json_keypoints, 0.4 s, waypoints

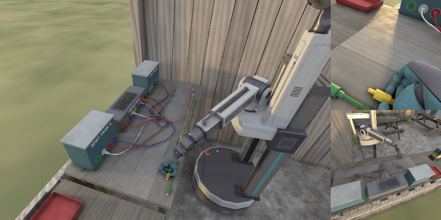R 490 508 -2, -17 41 -89, 98 -3 -20, 1, tips 17 32 105, 18 62 104, 6 36 86, -8 32 78, -18 32 70. Base. Camera 410 1046 902, 15 -77 -62, -98 -21 2
{"arm": {"points": [511.1, 458.5, 105.5, 479.7, 508.3, 0.3, 500.5, 507.7, -4.0], "thumb": [17.4, 32.5, 104.5], "index": [18.4, 61.5, 103.9], "middle": [5.9, 36.0, 86.1], "ring": [-8.5, 31.5, 78.5], "little": [-18.2, 32.1, 70.4]}, "base": [0.0, 0.0, 0.000]}

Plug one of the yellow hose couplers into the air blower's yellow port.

{"arm": {"points": [511.0, 459.2, 105.4, 479.8, 509.0, 0.2, 499.9, 508.4, -4.0], "thumb": [20.3, 51.1, 93.6], "index": [22.6, 43.3, 92.9], "middle": [6.9, 34.0, 82.1], "ring": [-8.5, 30.5, 74.5], "little": [-17.2, 31.1, 66.4]}}
